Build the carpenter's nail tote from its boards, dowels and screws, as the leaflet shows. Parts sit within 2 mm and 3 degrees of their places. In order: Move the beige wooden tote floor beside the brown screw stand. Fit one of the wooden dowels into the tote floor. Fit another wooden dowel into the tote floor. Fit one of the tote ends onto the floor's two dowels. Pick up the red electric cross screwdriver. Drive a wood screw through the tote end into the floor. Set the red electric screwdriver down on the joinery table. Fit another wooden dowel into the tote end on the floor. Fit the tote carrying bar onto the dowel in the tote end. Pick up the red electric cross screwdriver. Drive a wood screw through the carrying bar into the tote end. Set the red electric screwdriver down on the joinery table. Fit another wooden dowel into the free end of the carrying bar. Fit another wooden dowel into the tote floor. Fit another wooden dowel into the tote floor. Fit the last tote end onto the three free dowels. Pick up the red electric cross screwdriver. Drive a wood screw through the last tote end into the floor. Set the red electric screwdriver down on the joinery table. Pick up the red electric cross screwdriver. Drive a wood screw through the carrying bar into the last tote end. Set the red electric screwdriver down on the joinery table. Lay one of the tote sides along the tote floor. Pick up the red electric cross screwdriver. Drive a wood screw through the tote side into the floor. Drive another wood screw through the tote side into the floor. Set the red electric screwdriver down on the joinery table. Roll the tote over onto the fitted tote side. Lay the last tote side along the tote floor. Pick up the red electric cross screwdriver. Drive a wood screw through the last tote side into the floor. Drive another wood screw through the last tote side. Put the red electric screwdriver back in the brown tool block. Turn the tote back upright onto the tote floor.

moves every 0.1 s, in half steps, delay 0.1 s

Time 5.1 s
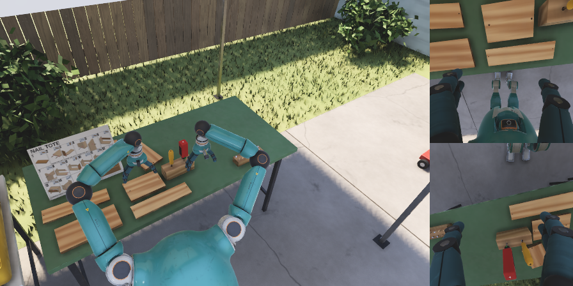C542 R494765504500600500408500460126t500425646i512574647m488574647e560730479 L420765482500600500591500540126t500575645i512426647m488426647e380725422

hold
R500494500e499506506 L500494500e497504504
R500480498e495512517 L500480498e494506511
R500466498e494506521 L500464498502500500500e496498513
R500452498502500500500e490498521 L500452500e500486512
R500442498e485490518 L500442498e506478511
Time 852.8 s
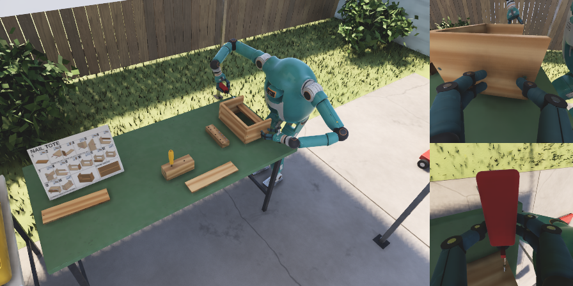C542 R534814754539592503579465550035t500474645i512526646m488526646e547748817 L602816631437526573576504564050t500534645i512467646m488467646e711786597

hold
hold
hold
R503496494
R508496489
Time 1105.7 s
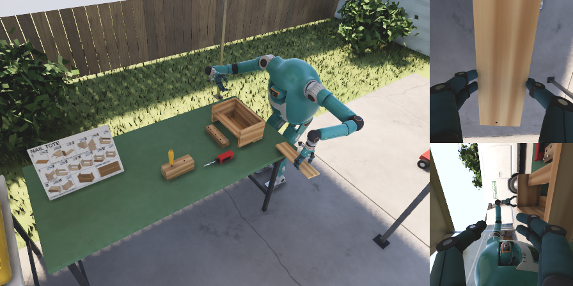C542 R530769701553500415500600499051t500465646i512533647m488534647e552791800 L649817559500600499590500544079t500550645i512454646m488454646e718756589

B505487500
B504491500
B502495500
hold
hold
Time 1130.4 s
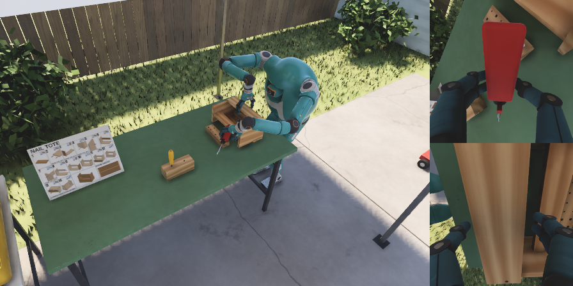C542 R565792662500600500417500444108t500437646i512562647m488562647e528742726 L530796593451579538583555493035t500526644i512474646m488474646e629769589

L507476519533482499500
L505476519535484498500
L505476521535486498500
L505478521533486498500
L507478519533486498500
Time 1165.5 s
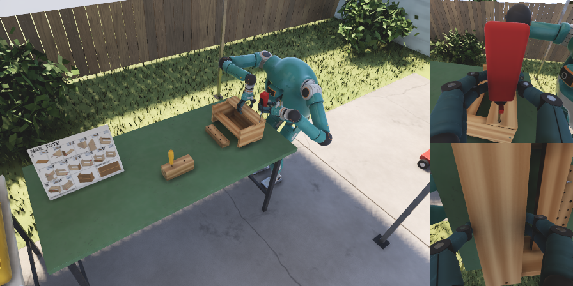C542 R565793662494600497418494444080t500447645i512544647m488544647e528742727 L587758628435522573575500567035t500527645i512475645m488475645e684790590

R498500498
hold
hold
hold
hold
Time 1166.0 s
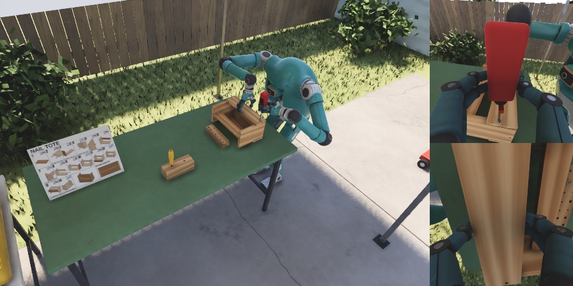C542 R565793662494600497418494444080t500447645i512544647m488544647e528742727 L587758628435522573575500567035t500527645i512475645m488475645e684790590

hold
hold
L500516500
L500518500
L500520500
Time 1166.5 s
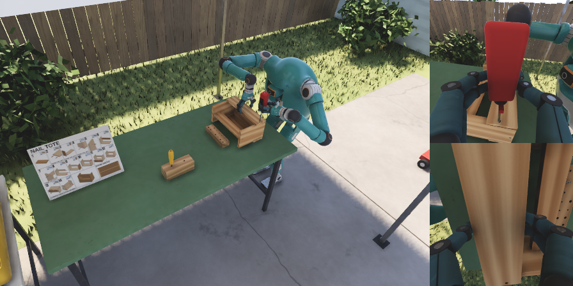C542 R565793662494600497418493444080t500447645i512544647m488544647e528742727 L587758628435522573575500567035t500527645i512475645m488475645e684791590

hold
L500522500
L500524500
R498500498
hold
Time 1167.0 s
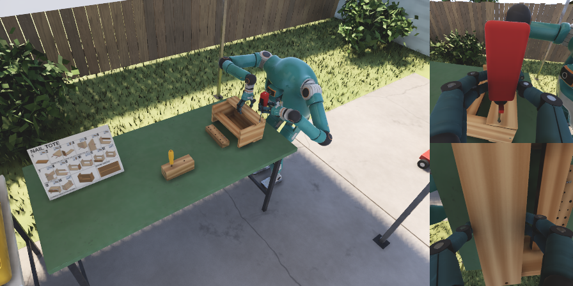C542 R565793662494600497418493444080t500447645i512544647m488544647e528742727 L587758628435521573574501567035t500527645i512475645m488475645e684791590

hold
L498524500
hold
hold
hold
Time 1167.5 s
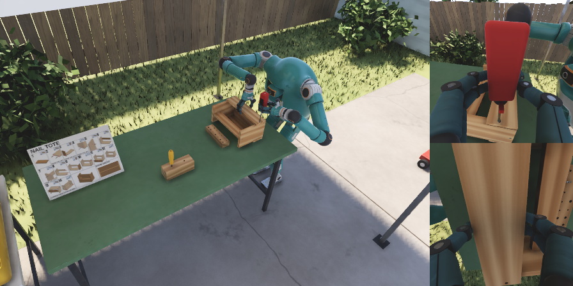C542 R565793662494600497418493444080t500447645i512544647m488544647e528742727 L587759628435521573574501567035t500527645i512475645m488475645e684791590

hold
L500522500
hold
L500522500
hold
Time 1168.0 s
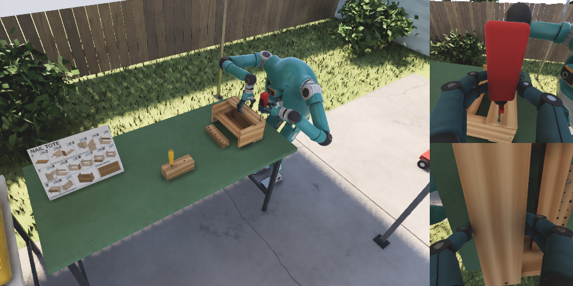C542 R565793662494600497418493444080t500447645i512544647m488544647e528742727 L587759628435521573574500567035t500527645i512475645m488475645e684791590

hold
L500522500
hold
hold
L498522500
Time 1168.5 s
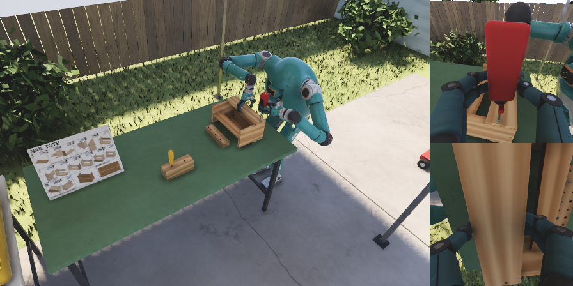C542 R565793662494600497417493444080t500447645i512544647m488544647e528742727 L587759628435521572574501567035t500527645i512475645m488475645e685791590

hold
hold
L500522500
hold
hold
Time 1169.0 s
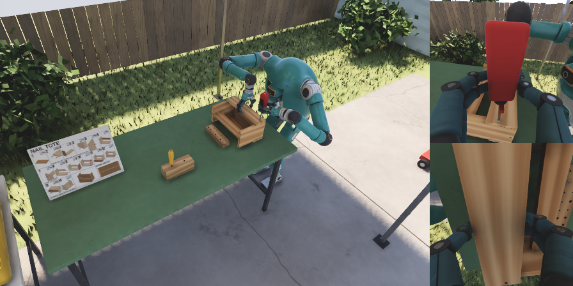C542 R565793662494600497417493444080t500447645i512544647m488544647e528742727 L587759628434521572574501567035t500527645i512475645m488475645e685791590

hold
L498522500
hold
L500522500
L500522500
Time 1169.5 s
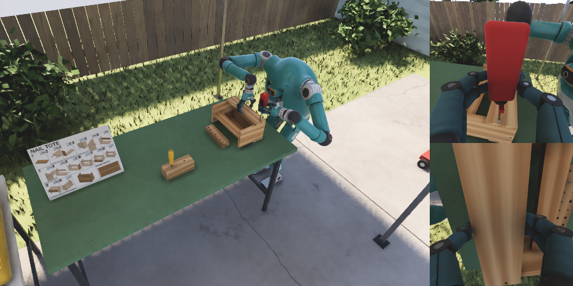C542 R565793662494600497417493444080t500447645i512544647m488544647e528742727 L587759628434521572574500567035t500527645i512475645m488475645e685792591

hold
hold
hold
L500522500
hold
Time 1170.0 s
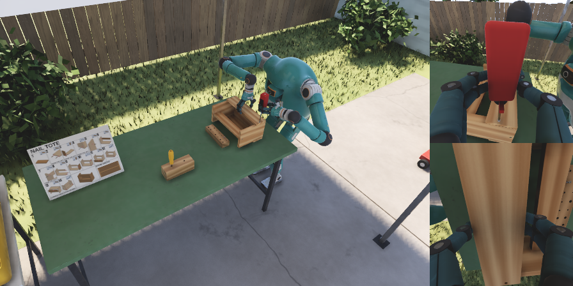C542 R565793662494600497417493444080t500447645i512544647m488544647e528742727 L587760628434521572574501567035t500527645i512475645m488475645e685792591

hold
hold
hold
hold
hold
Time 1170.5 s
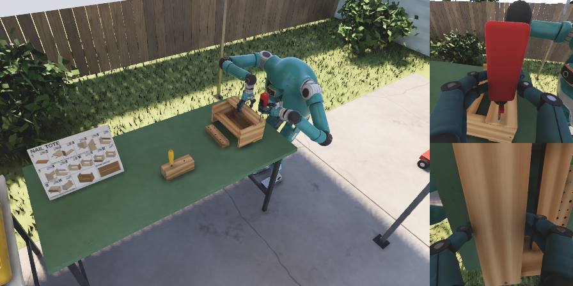C542 R565793662494600496417493444080t500447645i512544647m488544647e528742727 L587760628434521572574501567035t500527645i512475645m488475645e685792591

hold
hold
hold
hold
hold
